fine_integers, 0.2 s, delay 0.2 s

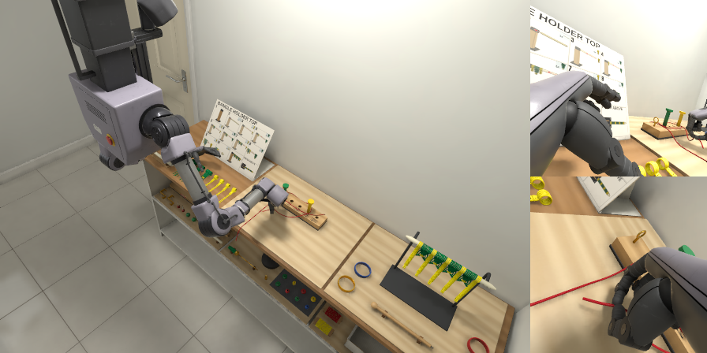R 389 -430 846, -6 -2 -100, 83 56 -6, 0, tips 16 38 109, 21 50 110, 5 44 65, -12 42 57, -28 39 52. L 378 -14 897, 3 -93 -36, -86 15 -48, 96, tips 15 12 123, 26 -105 124, 5 -106 125, -16 -106 122, -40 -102 103. Base. Camera -446 -991 2012, 58 43 -69, 65 -76 7
38852,-43003,84640,-14546,-27363,636,0,1582,3811,10854,2109,4992,10983,500,4421,6487,-1168,4212,5721,-2757,3947,5220,37776,-1369,89654,11273,-19144,13412,9600,1505,1199,12308,2592,-10544,12443,500,-10620,12530,-1612,-10634,12168,-3972,-10203,10318,0,0,0

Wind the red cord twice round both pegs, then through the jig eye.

42267,-41917,89764,-17375,-23731,2954,38,1663,4231,10664,2112,4529,10702,500,4422,6478,-1155,4200,5739,-2717,3880,5287,37824,-1347,89660,11275,-19149,13412,9600,1500,1198,12309,2592,-10543,12444,500,-10620,12530,-1612,-10634,12168,-3972,-10202,10318,0,8,0
